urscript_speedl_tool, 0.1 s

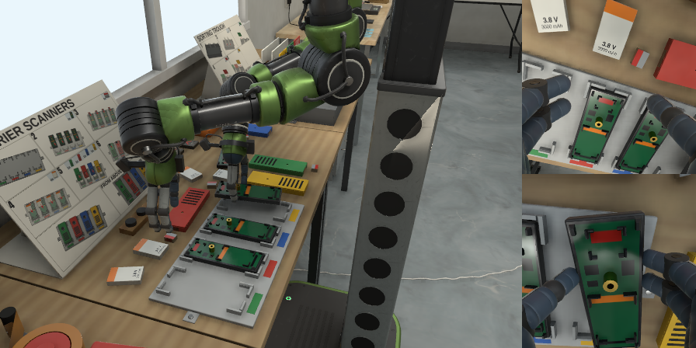R -60 570 879, 1 100 1, 13 -2 99, 54, tips 0 -35 145, 12 36 146, -12 36 146. L -189 515 702, 0 100 0, 9 0 100, 67, tips 0 43 145, 12 -41 146, -12 -42 147. Base. Camera 623, 0 52 86, 100 0 0

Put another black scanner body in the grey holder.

speedl(in_tool([-0.042, -0.005, 0.009, 0.01, 0.03, 0.36]), a=5) # right
rq_move(177) # right
set_thumb([0.000, 0.000, 0.000]) # right
set_index([0.000, 0.000, 0.000]) # right
set_middle([0.000, 0.000, 0.000]) # right
speedl(in_tool([0.000, 0.000, 0.000, 0.00, 0.00, 0.00]), a=5) # left
rq_move(118) # left
set_thumb([0.000, 0.000, 0.000]) # left
set_index([0.000, 0.000, 0.000]) # left
set_middle([0.000, 0.000, 0.000]) # left
set_base([0.000, 0.000, 0.00])
